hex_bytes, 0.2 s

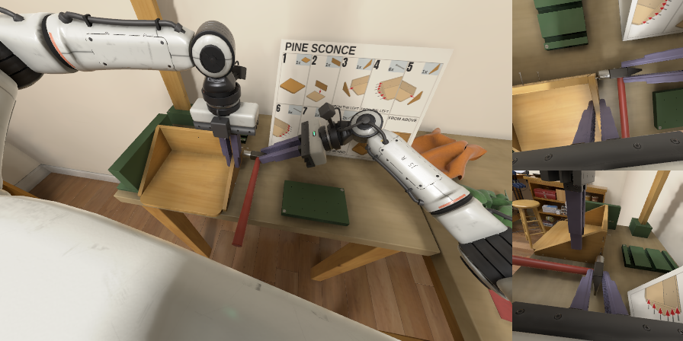R 26 377 352, -85 51 14, 16 0 99, 21. L -60 352 307, 1 100 1, 98 -1 -18, 10. Base. Head 20 52. Camera 414, 0 79 62, 100 0 0

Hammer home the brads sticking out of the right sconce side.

800800800800800800FFF800800800800800800FF07FF802803800800
